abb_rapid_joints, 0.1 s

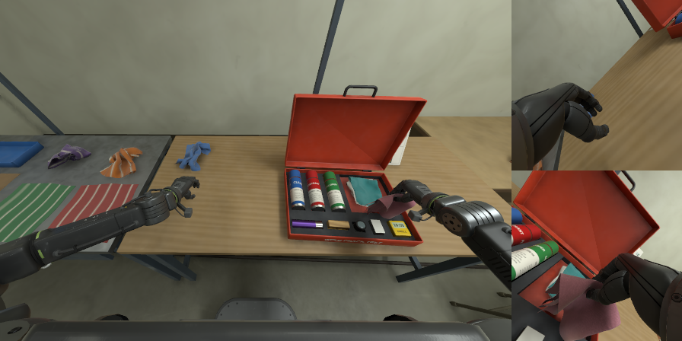R joints -37 60 28 113 48 -34 19, 448 -469 145, 32 -2 -95, 95 -5 32, 0, tips 13 29 105, 19 42 106, 2 41 107, -10 39 103, -24 40 92. L joints 35 67 -66 121 2 -44 73, 495 230 102, 33 -6 -94, -93 17 -34, 24, tips 12 -21 104, 18 -58 105, 3 -57 105, -10 -58 102, -23 -60 91. Torso joints 770. Base. Head 0 49. Camera 130 0 637, 66 0 -75, 0 -100 0
T_ROB_R: MoveAbsJ [-37.0,60.5,28.4,113.2,48.3,-34.2,19.0], vmax, fine, tool0;
T_ROB_R: g_MoveTo 0.0;
T_ROB_R: Set_thumb [12.7,29.4,105.4];
T_ROB_R: Set_index [18.6,42.4,105.6];
T_ROB_R: Set_middle [1.9,41.0,106.5];
T_ROB_R: Set_ring [-10.3,38.8,102.8];
T_ROB_R: Set_little [-23.6,40.1,92.1];
T_ROB_L: MoveAbsJ [34.9,66.8,-66.4,121.2,2.4,-44.2,73.4], vmax, fine, tool0;
T_ROB_L: g_MoveTo 24.3;
T_ROB_L: Set_thumb [12.3,-20.7,104.0];
T_ROB_L: Set_index [17.8,-57.8,105.4];
T_ROB_L: Set_middle [3.4,-57.4,105.1];
T_ROB_L: Set_ring [-10.3,-57.8,101.9];
T_ROB_L: Set_little [-23.4,-60.2,91.3];
Set_torso [769.6];
Set_base [0.0,0.0,0.0];
Set_head [0.1,48.8];

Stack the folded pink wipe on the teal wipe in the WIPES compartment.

T_ROB_R: MoveAbsJ [-30.4,66.1,20.3,109.0,49.3,-36.0,22.0], vmax, fine, tool0;
T_ROB_R: g_MoveTo 0.5;
T_ROB_R: Set_thumb [13.6,46.0,99.8];
T_ROB_R: Set_index [17.2,34.3,102.7];
T_ROB_R: Set_middle [3.5,35.0,103.6];
T_ROB_R: Set_ring [-10.2,38.9,102.4];
T_ROB_L: MoveAbsJ [35.0,66.8,-66.4,121.3,2.6,-44.2,73.3], vmax, fine, tool0;
T_ROB_L: g_MoveTo 24.0;
T_ROB_L: Set_thumb [12.1,-20.5,104.0];
T_ROB_L: Set_index [17.8,-57.3,104.6];
T_ROB_L: Set_middle [3.7,-57.8,105.1];
T_ROB_L: Set_ring [-10.3,-58.3,101.9];
T_ROB_L: Set_little [-23.3,-60.0,91.3];
Set_base [-0.2,0.2,0.0];
Set_head [0.2,48.7];
